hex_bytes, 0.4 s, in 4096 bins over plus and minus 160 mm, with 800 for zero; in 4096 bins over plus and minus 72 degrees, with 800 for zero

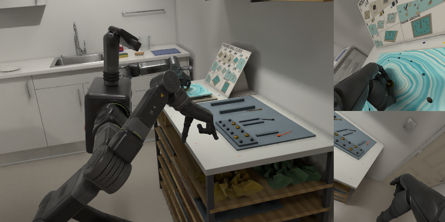R 77 459 940, 0 100 1, 100 0 9, 65, tips 15 -9 124, 15 99 126, 7 44 74, -10 40 66, -21 39 60. L 77 608 1934, -1 100 0, -53 0 -85, 10, tips 18 -29 107, 18 -63 108, 7 -45 63, -10 -42 56, -21 -41 51. Base. Camera 645, -3 36 93, 100 7 0

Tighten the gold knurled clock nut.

8057FC7FD80080080053980080080080080080080080080080080080080080080080D7ED8037FF80FC4AFFF800800800800800800800800800800800800800800800800800800
